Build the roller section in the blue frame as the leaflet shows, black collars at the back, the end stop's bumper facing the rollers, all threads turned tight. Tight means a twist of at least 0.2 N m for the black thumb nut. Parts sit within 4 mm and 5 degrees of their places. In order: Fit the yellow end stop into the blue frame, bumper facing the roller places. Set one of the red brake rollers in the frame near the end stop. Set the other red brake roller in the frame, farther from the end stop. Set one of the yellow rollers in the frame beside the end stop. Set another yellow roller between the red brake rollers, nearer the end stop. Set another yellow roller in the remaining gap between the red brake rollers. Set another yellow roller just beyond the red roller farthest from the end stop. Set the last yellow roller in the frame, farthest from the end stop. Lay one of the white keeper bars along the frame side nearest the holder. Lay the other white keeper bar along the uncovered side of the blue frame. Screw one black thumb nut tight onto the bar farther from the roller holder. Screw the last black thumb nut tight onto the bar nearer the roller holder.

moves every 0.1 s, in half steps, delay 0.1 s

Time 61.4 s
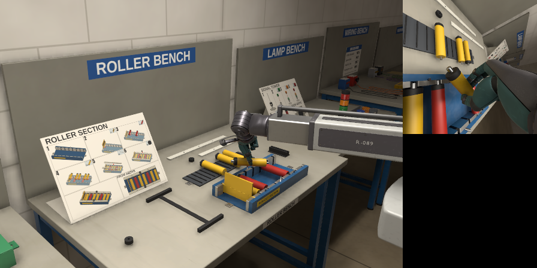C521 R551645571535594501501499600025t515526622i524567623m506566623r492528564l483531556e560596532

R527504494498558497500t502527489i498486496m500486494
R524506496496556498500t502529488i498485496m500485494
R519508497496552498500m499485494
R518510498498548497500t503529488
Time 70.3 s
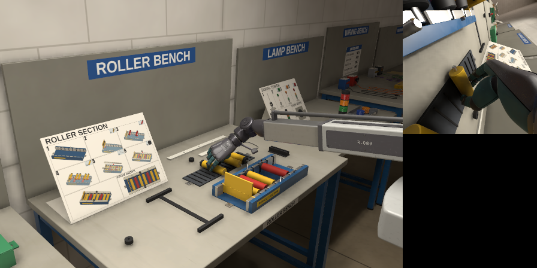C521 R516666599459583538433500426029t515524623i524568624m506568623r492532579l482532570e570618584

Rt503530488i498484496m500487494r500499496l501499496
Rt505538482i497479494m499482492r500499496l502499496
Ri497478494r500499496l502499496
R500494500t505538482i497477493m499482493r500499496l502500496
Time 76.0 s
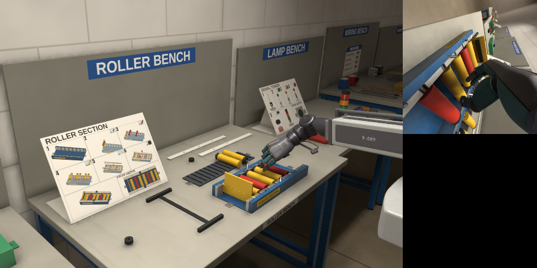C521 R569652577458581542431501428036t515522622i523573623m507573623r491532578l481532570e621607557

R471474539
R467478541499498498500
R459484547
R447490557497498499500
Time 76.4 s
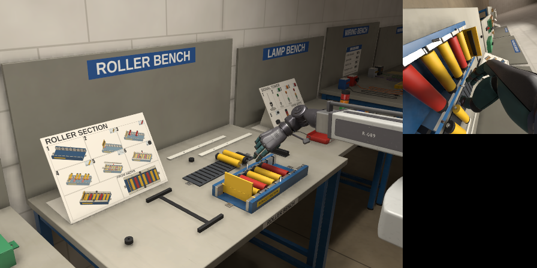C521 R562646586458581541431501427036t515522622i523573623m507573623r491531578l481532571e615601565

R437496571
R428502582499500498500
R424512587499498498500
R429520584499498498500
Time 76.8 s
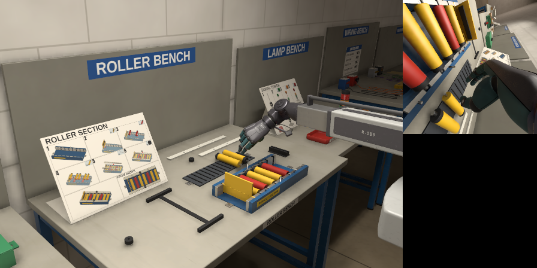C521 R550646599459582539432501427036t515522622i523573623m507573623r491531578l481532571e601600582

R440530572
R451534557500500500500
R470530537
R485522520500500500500
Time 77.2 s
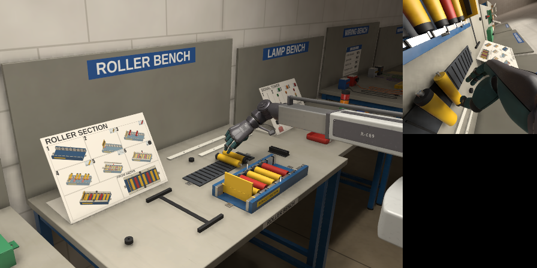C521 R535652616460583537433501426036t515522622i523573623m507573623r491531578l481532571e587605598

R494510509
hold
hold
R500508500
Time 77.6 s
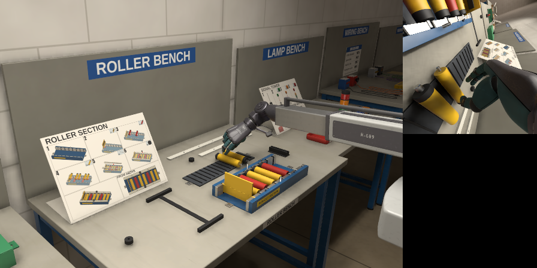C521 R534654618460583537433501426036t515522622i523573623m507573623r491531578l481532571e585608601

R500516500
R500526500
R502534499
R500534500
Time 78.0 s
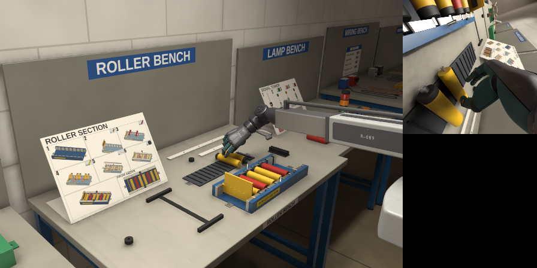C521 R534659618459583538433501426036t515522622i523573623m507573623r491531578l481532571e585611601

R501530502
R501524502
R500516500
R500508500
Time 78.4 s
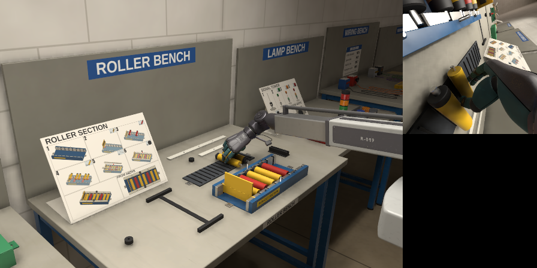C521 R534665618459583538433501426036t515522622i523573623m507573623r491531578l481532571e585617601

hold
hold
Rt500502500i500499500m500498500
Rt500506500i500496500m500495500
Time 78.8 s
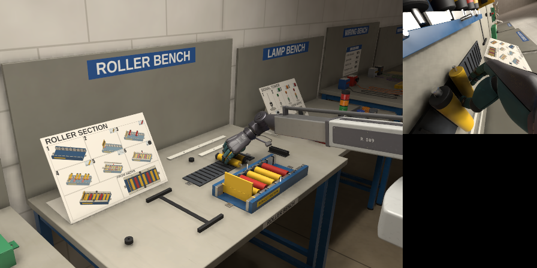C521 R534666618459583538433501426036t515522622i523573623m507573623r491531578l481532571e585618601

Rm500495500
Rt500505500i500496500m500495500
Rt500500499i500496500m500496500
Rt501507498i500497500m500496499l501500500
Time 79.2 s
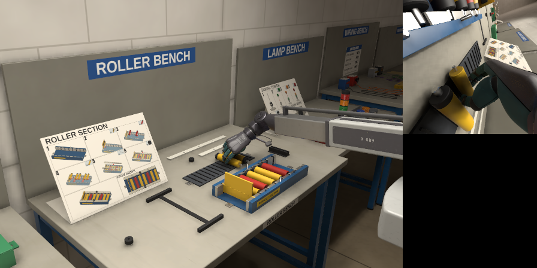C521 R534666618459583538433501426029t515525623i523570623m507569623r491531578l481532571e585618601

Rt502523492i499490498m499489496r500499496l501500497
Rt504537484i498484496m499483493l502499496
R498498501t505540480i498481494m499481491r500499496
R498488501t505539481i498480494m499480491r500499496l502500496
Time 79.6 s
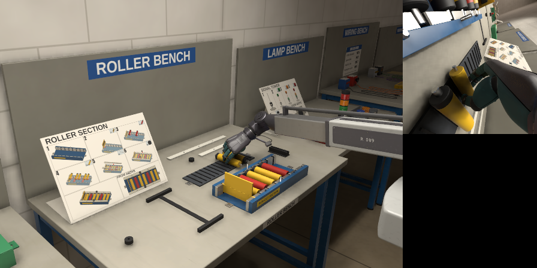C521 R534666618459583538433501426025t515527622i523568623m507567623r491531576l482531567e585618601

R501472502t505537482r500499496l502500496
R506450498t505535484i497482495m498482492r500499496
R514436496t504531486i497484496m498484493r500499496l501499496
R529446490t504528489i498487497m499486495r500499496l500499496
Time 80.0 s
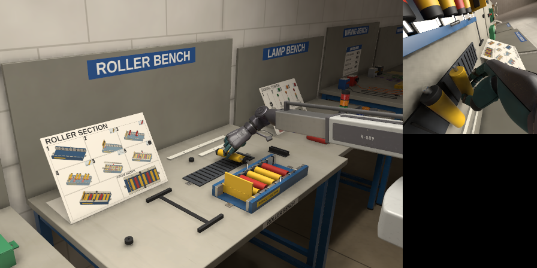C521 R535657617459583538433501426024t515527622i524568623m506567623r492530572l484531563e585612601

R547466480t503525490i499488497m500488495r500499496
R570480472t503523492i499488497m500489496r500499496l500500497
R591488463t502521493i498489498m500490496r500500496
R604494457i498490498r500500496
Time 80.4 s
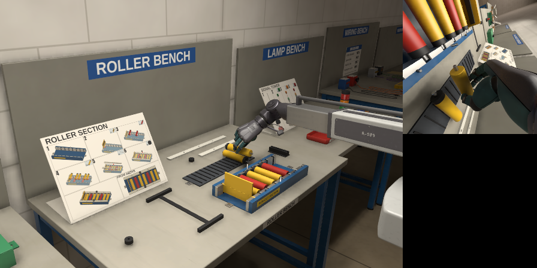C521 R547650612459583538433501426025t515527622i524568623m506567623r492528568l483530558e595604596

R611496454500500500500
R614500455i499489497r500500497
R610504455t502523492i499488497m499489496
R596510460t502525491m499488496l501501500
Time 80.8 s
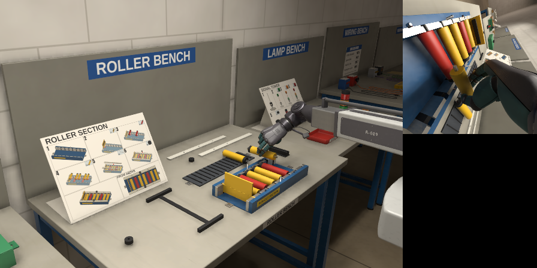C521 R572650602459583538433501426025t515527622i524568623m507567623r492528565l483530557e617603584

R581516467t503528489i498487497m499487495
R553520479t503529488i498486496m499486494r500501498
R527520489
R511512498l500500501
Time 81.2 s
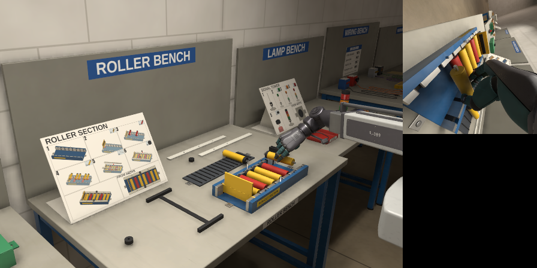C521 R587653595459583538433500426025t515527622i523568623m506566623r492529564l484531556e632606576

Rt503530487i498485496m500486494
Rt503532486i498483496m500484494
hold
R498502501
